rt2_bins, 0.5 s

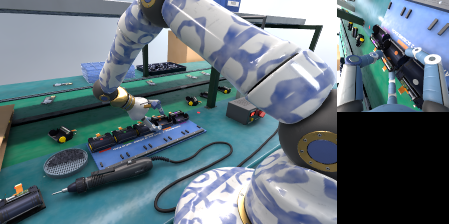R 570 -95 44, -3 -76 -65, 5 65 -76, 60, tips 0 -34 145, 36 18 146, -36 18 146. Base. Camera 41 283 399, 69 -57 -44, -63 -78 3

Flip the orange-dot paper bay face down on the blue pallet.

0 127 125 137 164 128 124 174 128 128 128 128 128 128 128 128 128 128 128 128
